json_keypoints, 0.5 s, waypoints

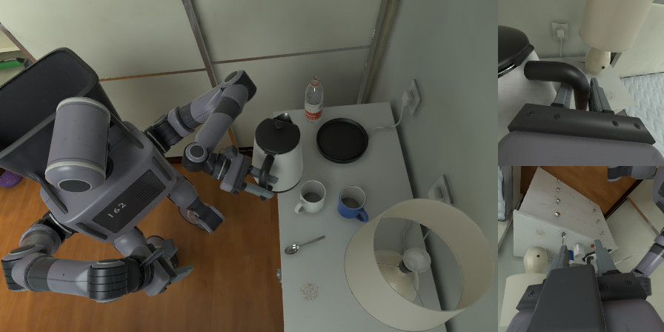R 473 6 1079, -2 43 -90, -100 4 4, 50. L 495 296 1053, 82 42 -38, 44 -90 -4, 31. Camera 773 88 1843, -41 24 -88, 70 70 -13
{"right": {"points": [474.8, -45.9, 1187.1, 507.2, 4.4, 1077.4, 437.8, 7.5, 1080.4]}, "left": {"points": [396.5, 244.9, 1098.2, 506.6, 272.6, 1051.5, 483.9, 318.7, 1053.7]}}

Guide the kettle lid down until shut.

{"right": {"points": [474.2, -46.3, 1187.5, 506.7, 4.0, 1077.8, 437.2, 7.2, 1080.8]}, "left": {"points": [458.1, 399.4, 1069.7, 547.7, 467.3, 1026.3, 534.6, 482.7, 1028.2]}}
